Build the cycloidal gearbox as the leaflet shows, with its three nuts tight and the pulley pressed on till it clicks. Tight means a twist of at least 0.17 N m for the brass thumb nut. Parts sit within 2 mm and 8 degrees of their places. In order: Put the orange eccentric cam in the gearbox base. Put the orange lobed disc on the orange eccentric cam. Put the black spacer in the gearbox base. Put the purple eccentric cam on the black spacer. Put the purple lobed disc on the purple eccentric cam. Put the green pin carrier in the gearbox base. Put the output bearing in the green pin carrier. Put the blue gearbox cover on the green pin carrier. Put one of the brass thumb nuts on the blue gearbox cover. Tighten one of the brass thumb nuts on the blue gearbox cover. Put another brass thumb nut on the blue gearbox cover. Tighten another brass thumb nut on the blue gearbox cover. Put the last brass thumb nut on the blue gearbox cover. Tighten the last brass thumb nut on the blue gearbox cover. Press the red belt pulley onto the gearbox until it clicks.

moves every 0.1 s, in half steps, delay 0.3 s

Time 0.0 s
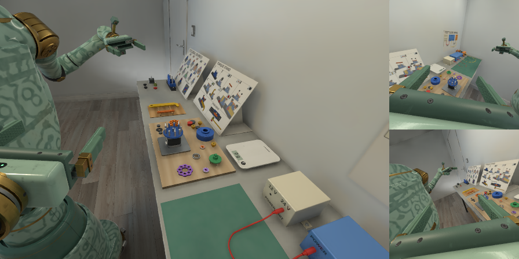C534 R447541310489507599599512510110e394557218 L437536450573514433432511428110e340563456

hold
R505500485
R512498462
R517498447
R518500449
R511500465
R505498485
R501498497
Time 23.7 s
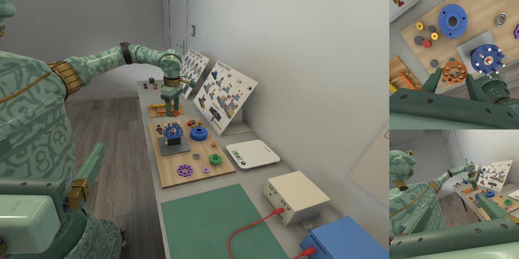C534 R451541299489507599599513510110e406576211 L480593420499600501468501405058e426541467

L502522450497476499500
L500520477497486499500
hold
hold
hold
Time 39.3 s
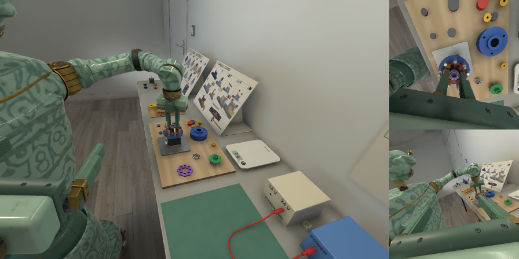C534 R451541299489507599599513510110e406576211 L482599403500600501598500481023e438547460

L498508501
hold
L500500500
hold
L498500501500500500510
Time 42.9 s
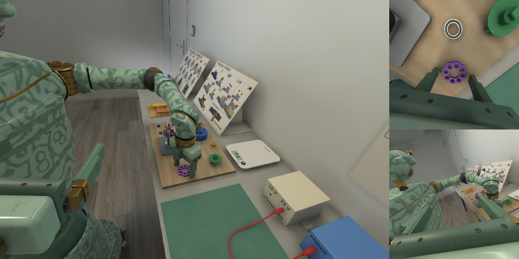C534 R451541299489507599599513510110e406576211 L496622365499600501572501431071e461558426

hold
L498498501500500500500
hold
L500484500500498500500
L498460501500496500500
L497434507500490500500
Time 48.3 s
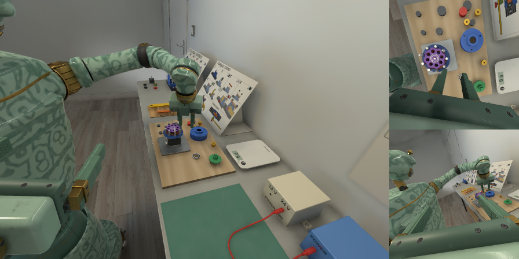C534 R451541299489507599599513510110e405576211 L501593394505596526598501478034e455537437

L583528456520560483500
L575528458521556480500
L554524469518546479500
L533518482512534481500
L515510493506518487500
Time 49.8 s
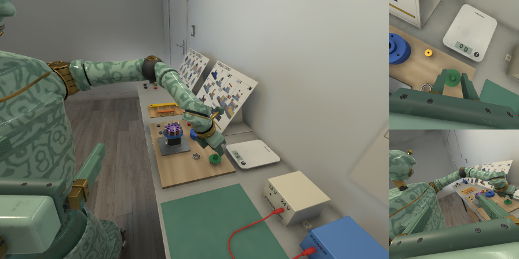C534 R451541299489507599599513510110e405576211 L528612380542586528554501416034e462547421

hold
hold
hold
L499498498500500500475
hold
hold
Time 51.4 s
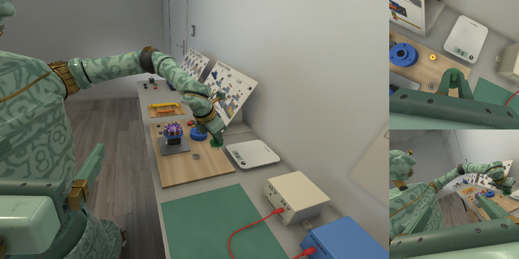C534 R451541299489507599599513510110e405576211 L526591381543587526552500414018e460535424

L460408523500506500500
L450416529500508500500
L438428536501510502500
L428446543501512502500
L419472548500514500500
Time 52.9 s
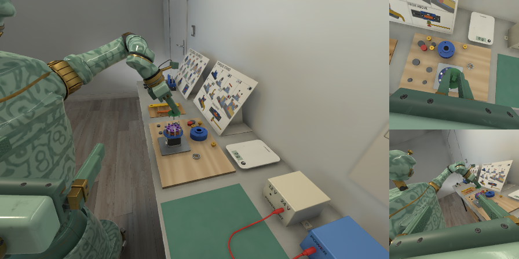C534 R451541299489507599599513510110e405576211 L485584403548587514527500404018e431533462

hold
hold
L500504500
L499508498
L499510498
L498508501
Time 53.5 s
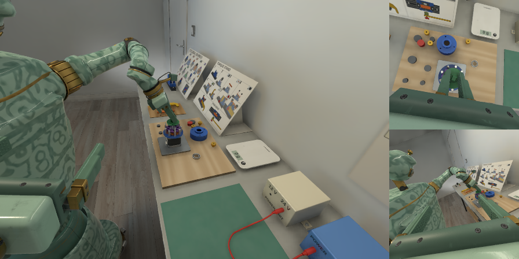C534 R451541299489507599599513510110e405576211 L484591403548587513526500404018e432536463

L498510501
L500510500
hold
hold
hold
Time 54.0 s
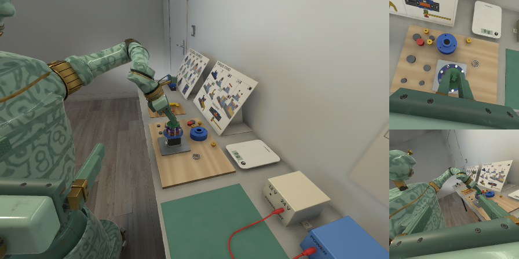C534 R451541299489507599599512510110e405576211 L484593403548587513526500404018e432537463

L500506500498494501500
L500506500500490500500
L500506500500504500500
L500506500498520501500
L497506502498504501500
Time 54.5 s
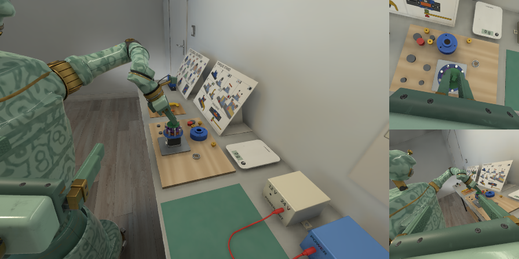C534 R451541299489507599599513510110e405576211 L484593403547587515530501405018e433537462

L497506502500484500500
L497506499501496502500
L499506498499516503500
L500506500499508503500
L499506503501490502500
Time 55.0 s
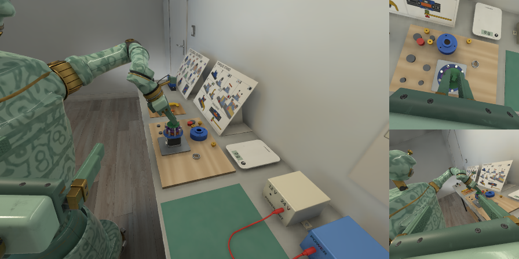C534 R451541299489507599599513510110e405576211 L484593403548586514527501404018e432538463

hold
L498506501498500501500
hold
hold
L498506501501500502500
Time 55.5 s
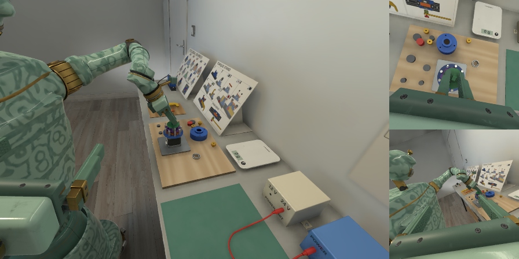C534 R451541299489507599599513510110e405576211 L484593403548587513527500404018e432538463

hold
hold
L499498503
L499492503e500490500
L500490500e496488498
hold
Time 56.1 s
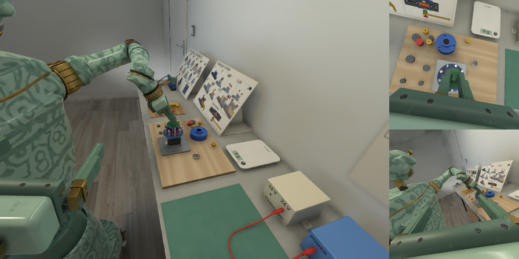C534 R451541299489507599599513510110e405576211 L484593403548587513526500403018e432538463

hold
hold
hold
hold
L500508500
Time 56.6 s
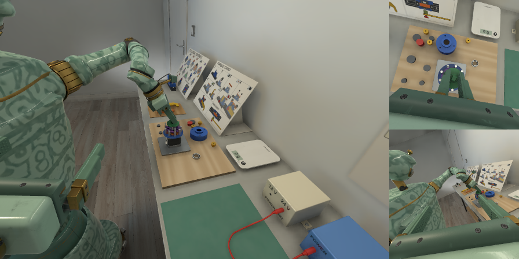C534 R451541299489507599599513510110e405576211 L484592403548587513526500403018e432537463

L498514501
L498510501
hold
hold
L501506502501488502500
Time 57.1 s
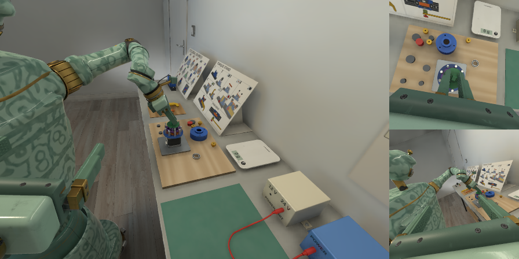C534 R451541299489507599599512510110e405576211 L484593403548587513526500403018e432537463

L501506502501482502500
L501506502501506502500
L498506501498530501500
L495506503498508501500
L495506503500476500500
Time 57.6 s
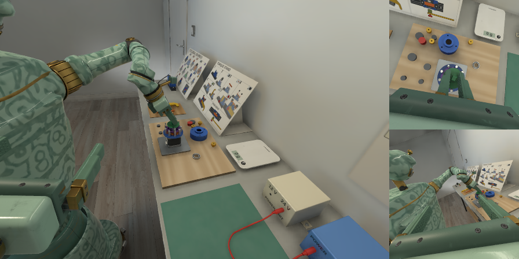C534 R451541299489507599599513510110e405576211 L485593403547587515529501404018e433537462

L499506498501494502500
L501506494501524502500
L500506500498512501500
L499506506498486501500
hold
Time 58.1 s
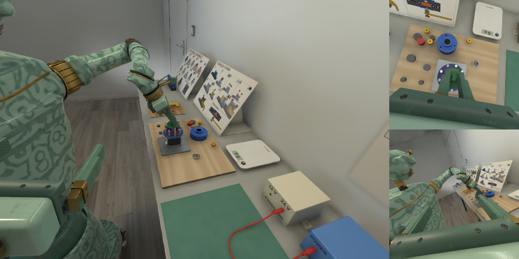C534 R451541299489507599599513510110e405576211 L484593403548587512522501402018e431538463

L498506501501498502500
hold
hold
L498506501501502502500
hold
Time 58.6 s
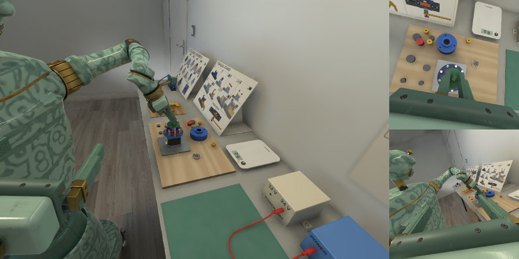C534 R451541299489507599599512510110e405576211 L484593403548587514527500404018e432538463

hold
L498498501
L498492501
L498490501
L498494501
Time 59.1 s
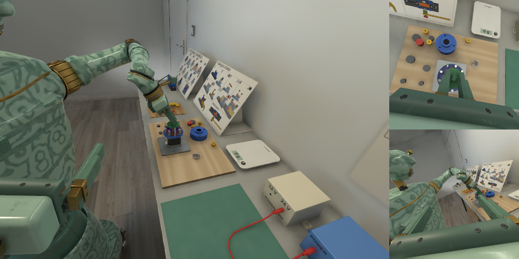C534 R451541299489507599599513510110e405576211 L484593403548587513526501403018e432538463

hold
hold
L500508500
L500514500
L500510500
hold
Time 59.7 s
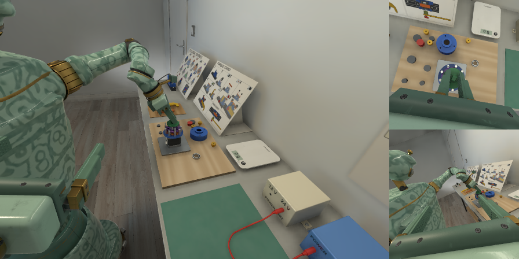C534 R451541299489507599599513510110e405576211 L484592403548587513526501403018e432538463

hold
L501506502498484501500
L501506502498476501500e520488483
L501508502501508502500
L498506501500540500500
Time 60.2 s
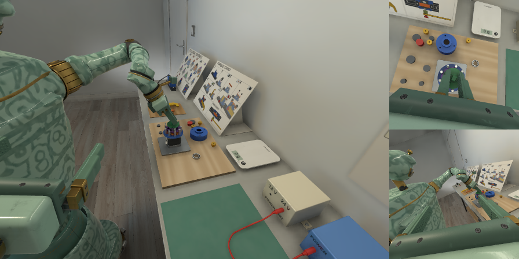C534 R451541299489507599599512510110e405576211 L484593403548587514527501404018e433538462

L493506504498510501500
L493508504499468503500
L500506496501492502500
L502506492501532502500
L500506500498518501500
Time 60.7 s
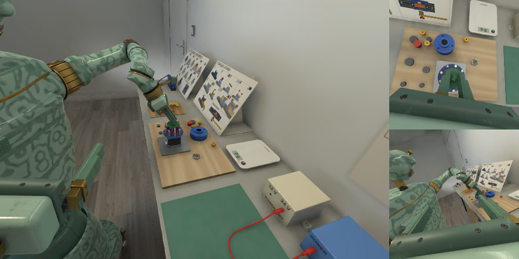C534 R451541299489507599599512510110e405576211 L484593404548587513527500404018e433537462

L499506506498482501500
hold
L498506501501498502500
hold
hold
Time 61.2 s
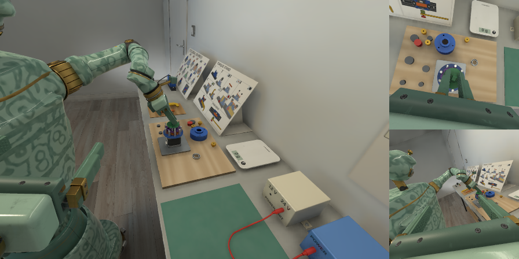C534 R451541299489507599599512510110e405576211 L484593403548587514528500404018e433538462

L498506501501502502500
hold
hold
L499498503
L499492503
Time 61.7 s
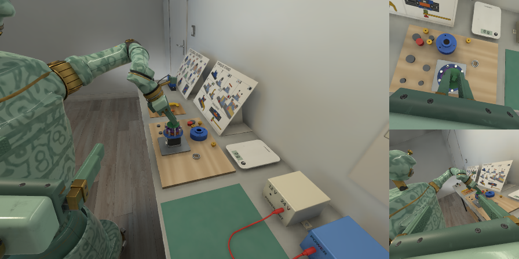C534 R451541299489507599599512510110e405576211 L484593403548587513526500404018e432538463

L500490500
hold
hold
L498500501
hold
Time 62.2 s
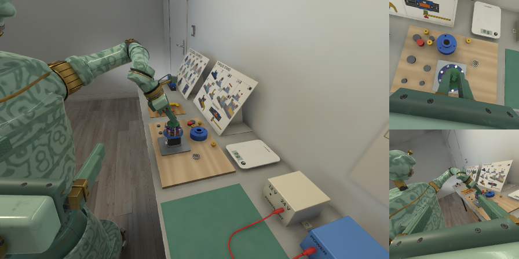C534 R451541299489507599599513510110e406576211 L484592403548587513526501403018e432537463

hold
L500506500e503498498
L500514500500498500500e503498498
L500510500
hold
L498506501
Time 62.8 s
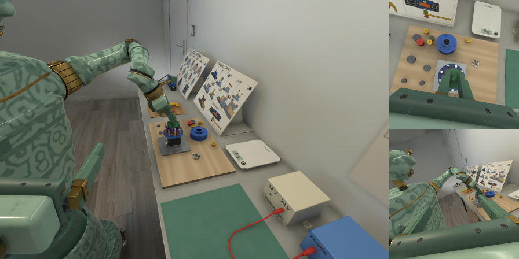C534 R451541299489507599599513510110e406576211 L485593403548587514527501404018e432537463

hold
L498506501500498500500
L501506502500480500500
L502506503499472503500
L501508502499512503500
L498506501500550500500
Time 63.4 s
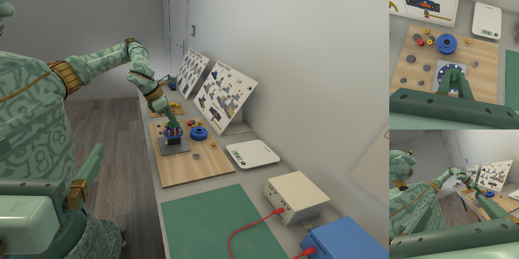C534 R451541299489507599599512510110e405576211 L484593403548586517532500405018e433537461

L493506504500512500500
L492508503501460502500
L499508494501490502500
L502506492501542502500e471512525
L503506501498522501500
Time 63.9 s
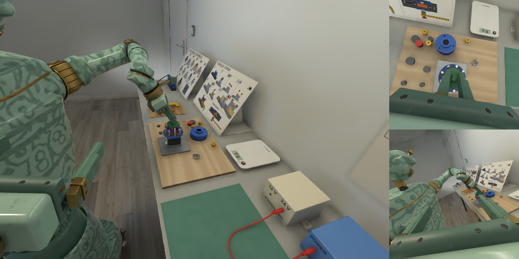C534 R451541299489507599599512510110e405576211 L484593404547586517533500406018e433537462

L501506506498476501500
L499506503
L498506501501498502500
hold
hold
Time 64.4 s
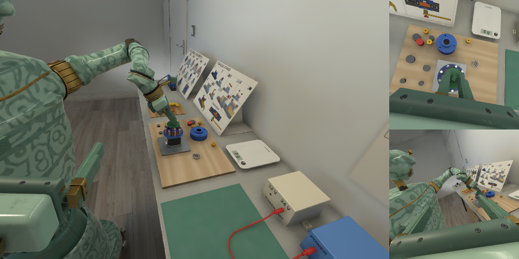C534 R451541299489507599599513510110e405576211 L485593403548587515530501405018e433537462

L498506501501502502500
hold
hold
L498498501
L498492501
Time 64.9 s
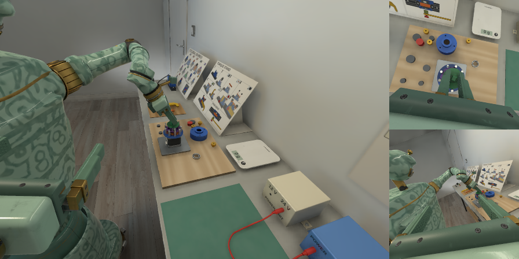C534 R451541299489507599599512510110e405576211 L484593403548586514527500404018e432538463

L498490501
L498494501
hold
hold
L500500500500490500500
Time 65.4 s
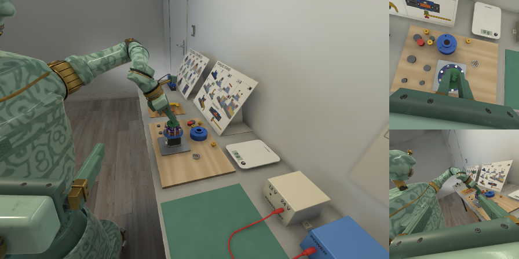C534 R451541299489507599599512510110e405576211 L484592403548587514527501404018e432537463

L498500501500480500500
L498500501500472500500
L498500501500470500500
L498500501502474499500
L498500501502480499500
L498500501500488500500
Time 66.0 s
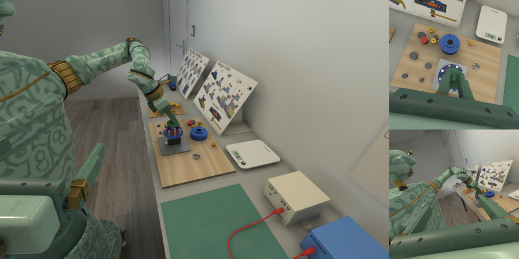C534 R451541299489507599599513510110e405576211 L484592404545587521541501409018e436535459

hold
hold
L500506500
L500512500
hold
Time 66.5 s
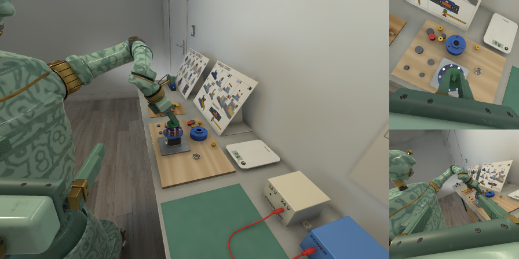C534 R451541299489507599599513510110e405576211 L484592404542587527553501415018e438535457

hold
hold
L499512498e504498495
L500522500
L498516501
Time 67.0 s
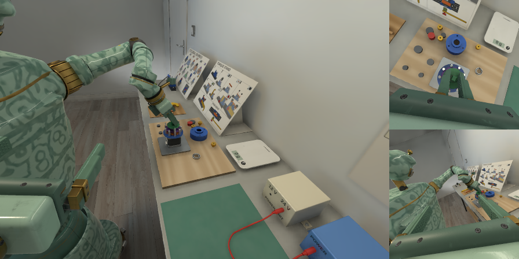C534 R451541299489507599599513510110e405576211 L484594404542587527552501415018e439535457

hold
hold
hold
L500500500500500500510
hold
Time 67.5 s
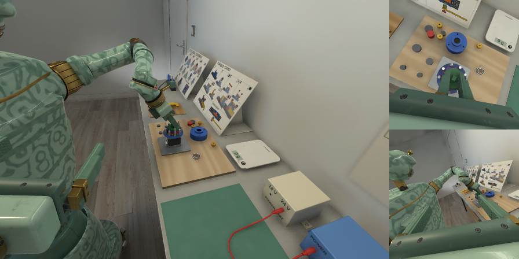C534 R451541299489507599599512510110e406576211 L484597404542586527552501415018e439536457

hold
hold
L500486500
L500466500
L506454494502496499500
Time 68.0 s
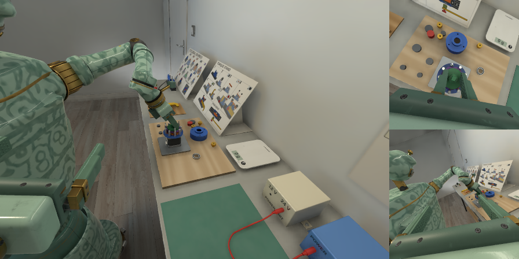C534 R451541299489507599599513510110e406576211 L484597404542586527552501415028e439536457

L519454486502492499500
L539474471501488497500
L553508460501486497500
L561536455501486497500
L561550455502486499500
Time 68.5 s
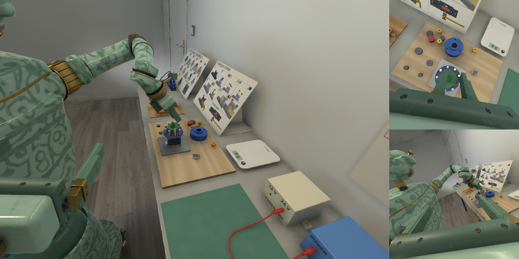C534 R451541299489507599599512510110e406576211 L489588401542586530557501418028e442531452

L558558457502486499500
L555562459502488496500
L544560468500490496500
L528552480501492497500
L514534492501494497500
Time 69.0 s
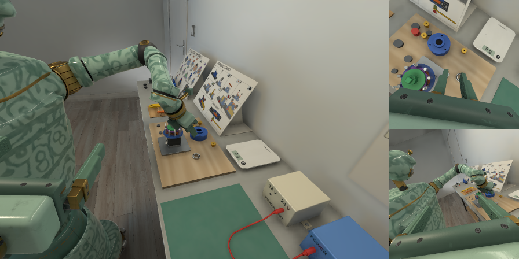C534 R451541299489507599599513510110e406576211 L505601390538585537567502426028e456537434

L504516495
hold
hold
hold
L498518501500500500516
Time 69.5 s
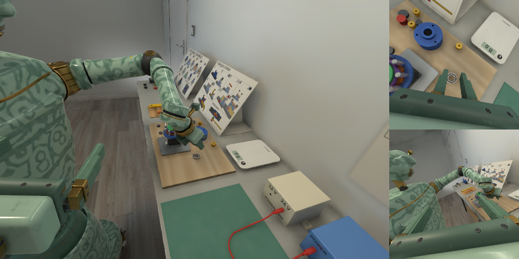C534 R451541299489507599599513510110e406576211 L509609387538584539571501429028e460543428

L498536501e503510493
L498544501e503508493
L500542500e505512490
L500536500
L498526501
L498514501
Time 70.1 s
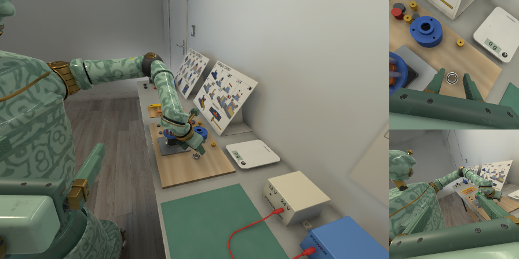C534 R451541299489507599599513510110e405576211 L509616387538584539571501429044e460545427

hold
hold
hold
L497498499500500500476
hold
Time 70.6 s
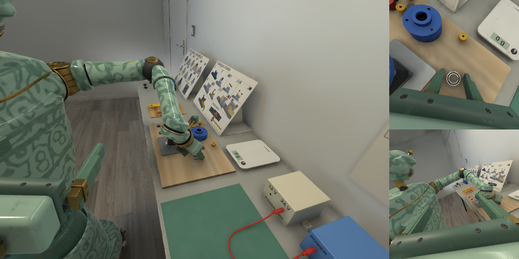C534 R451541299489507599599513510110e406576211 L509621387538584539571501429044e461548426

hold
L500500500
L500486500
L498460501
L495434503
L488418507
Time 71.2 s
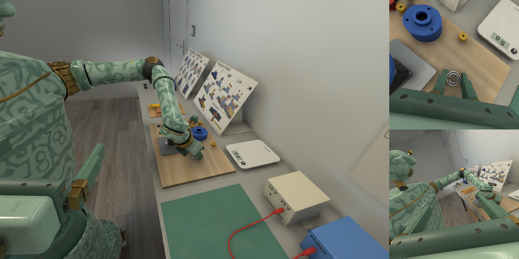C534 R451541299489507599599513510110e406576211 L509621387538584539571501429030e461547426

L479412515500498500500
L468414524
L455422533501496502500
L443438540501496502500
L433454548501496502500
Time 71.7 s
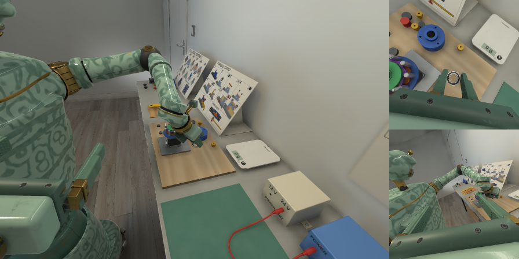C534 R451541299489507599599513510110e406576211 L506602389538584539571500429030e456534432

L428472554501494502500
L433492551
L447508540501494502500
L467514523
L486508508
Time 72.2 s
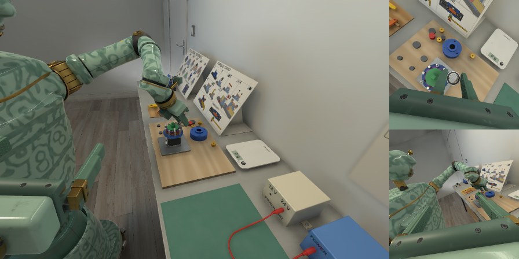C534 R451541299489507599599513510110e406576211 L490589400537584540573500432030e445527446

hold
hold
L498506501
L498514501
L498518501
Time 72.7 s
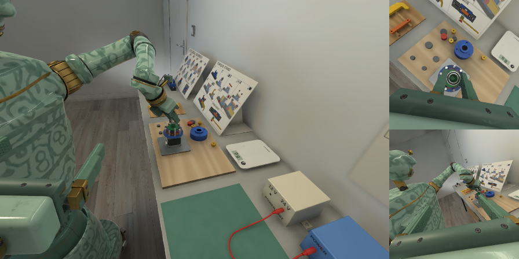C534 R451541299489507599599513510110e406576211 L484591404535584541574501433030e444528449

L498516501
L500508500
hold
hold
hold
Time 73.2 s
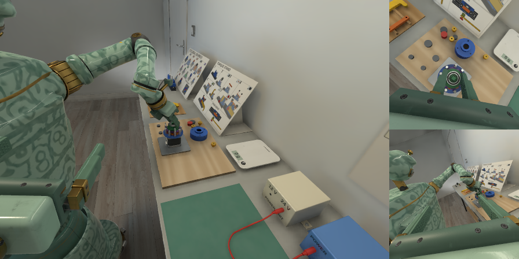C534 R451541299489507599599513510110e406576211 L484595405535584541574501433030e444530449

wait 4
L498508501
L497514499
L497510499
L500502500
L500500500
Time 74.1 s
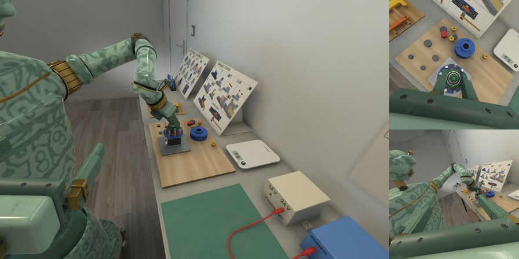C534 R451541299489507599599513510110e406576211 L484596405535584541574501433030e445531449

hold
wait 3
L498500501499500498510
L498500501499500498507
hold
L500498500
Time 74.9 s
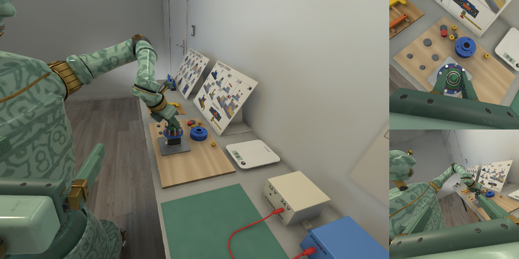C534 R451541299489507599599513510110e406576211 L484597405535584541574501433033e445532449

L500486500500502500500
L503466501501504502500
L519464512498516504500
L548486529493538507500
L572508545492550510500
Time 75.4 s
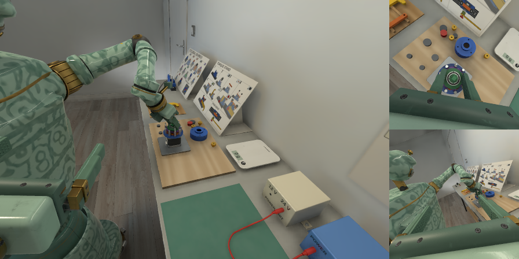C534 R451541299489507599599513510110e406576211 L484595405536584540574501432037e444530450

L578524550494552509500
L580530549495552508500
L576536547497550507500e482526521
L566538542497546507500
L545534531497538507500
